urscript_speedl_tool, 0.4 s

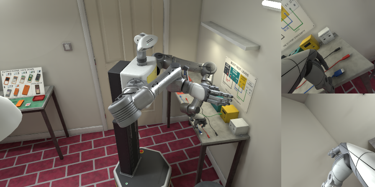R 353 496 766, 98 19 8, 11 -12 -99, 104, tips 9 -10 133, 25 112 135, 7 113 135, -11 113 131. L 406 1066 1148, 4 100 -2, -98 4 -21, 13, tips 16 -30 122, 18 -72 124, 7 -47 80, -11 -44 71. Base. Camera 1894, -3 53 85, 100 5 0

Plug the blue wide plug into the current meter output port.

speedl(in_tool([0.000, 0.000, 0.000, 0.00, 0.00, 0.00]), a=5) # right
rq_move(0) # right
set_thumb([0.000, 0.000, 0.000]) # right
set_index([0.000, 0.000, 0.000]) # right
set_middle([0.000, 0.000, 0.000]) # right
set_ring([0.000, 0.000, 0.000]) # right
speedl(in_tool([0.034, 0.002, 0.058, 0.00, 0.00, 0.02]), a=5) # left
rq_move(222) # left
set_thumb([0.000, 0.000, 0.000]) # left
set_index([0.000, 0.000, 0.000]) # left
set_middle([0.000, 0.000, 0.000]) # left
set_ring([0.000, 0.000, 0.000]) # left
set_base([0.000, 0.000, 0.000])
